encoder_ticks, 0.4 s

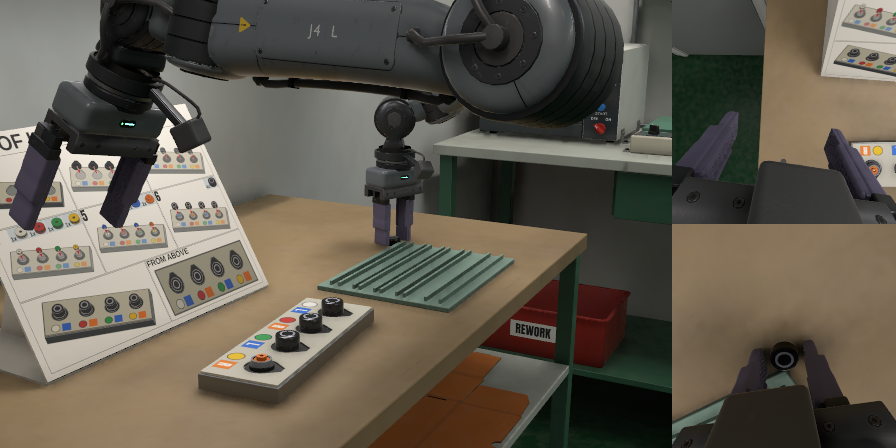R joints 2 23 20 60 -48 -61 43, 368 -497 15, 1 0 -100, -34 -94 -1, 41. L joints -34 13 0 133 0 -75 0, 326 295 228, 42 11 -90, -12 -98 -18, 94. Torso joints 691. Base. Camera -308 916 430, 47 -85 -24, -87 -49 0
2075,2308,2273,2730,1497,1349,2534,41,1657,2193,2047,3567,2050,1200,2052,94,691,0,0,2048

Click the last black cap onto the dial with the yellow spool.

2075,2308,2273,2730,1497,1349,2534,1,1657,2193,2047,3567,2050,1200,2052,94,691,0,0,2048
